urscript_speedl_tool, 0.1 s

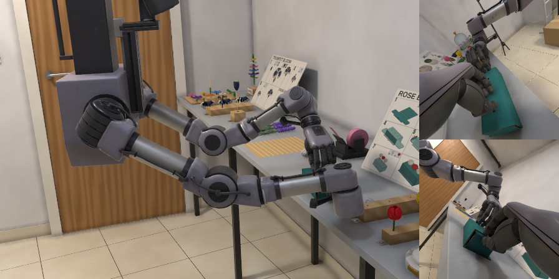R 314 567 1370, 4 64 77, 4 -77 64, 3, tips 15 37 124, 21 53 123, 5 58 125, -11 55 122, -30 56 109. L 304 555 1486, 2 100 -7, -22 8 97, 19, tips 15 -30 124, 22 -64 125, 5 -64 125, -12 -64 121, -32 -65 109. Base. Camera 1419, -2 28 96, 100 6 0

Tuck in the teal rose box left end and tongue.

speedl(in_tool([-0.014, 0.019, 0.014, 0.00, 0.00, 0.00]), a=5) # right
rq_move(204) # right
set_thumb([0.002, -0.010, 0.002]) # right
set_index([0.001, 0.015, -0.002]) # right
set_middle([0.000, 0.000, 0.000]) # right
set_ring([0.000, 0.000, 0.000]) # right
set_little([0.000, 0.000, 0.000]) # right
speedl(in_tool([0.000, 0.000, 0.000, 0.00, 0.00, 0.00]), a=5) # left
rq_move(190) # left
set_thumb([0.000, 0.000, 0.000]) # left
set_index([0.000, 0.000, 0.000]) # left
set_middle([0.000, 0.000, 0.000]) # left
set_ring([0.000, 0.000, 0.000]) # left
set_little([0.000, 0.000, 0.000]) # left
set_base([0.000, 0.000, 0.00])
